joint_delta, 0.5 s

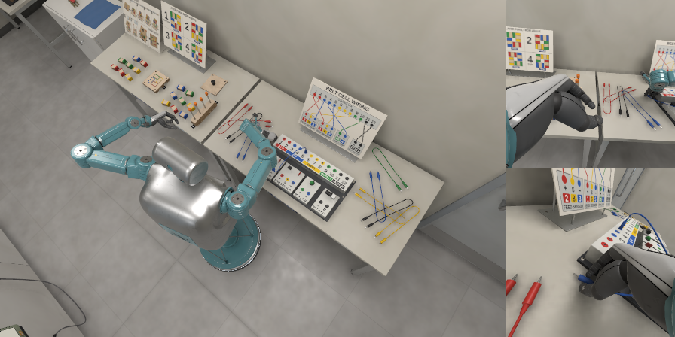R joints 80 6 -98 60 48 -99 158, 595 -151 835, 31 -2 -95, -6 -100 0, 8, tips 15 30 124, 15 64 126, 6 43 74. L joints 64 113 -68 131 129 -25 16, 377 324 1060, 6 -71 -71, -100 -9 0, 9, tips 15 -29 125, 15 -64 126, 6 -44 75. Torso joints 298. Base. Camera -159 -583 2387, 31 27 -91, 41 -90 -13

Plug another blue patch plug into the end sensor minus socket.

R498504499503499503501492t499507500i501491500m500500501 L498499503500498500503499t500500500i500500500m500500500 B500500500
